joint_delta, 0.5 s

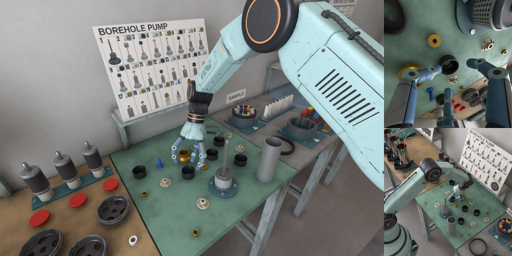R joints 4 44 85 22 59 -139, 507 36 858, -19 32 -93, -47 80 37, 65, tips 0 -23 147, 43 24 147, -43 25 147. Torso joints 269. Base. Camera 75 308 1336, 70 -46 -55, -57 -82 -3

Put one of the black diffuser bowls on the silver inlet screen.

R501529496506476488499t500500500i500500500m500500500 B500500500
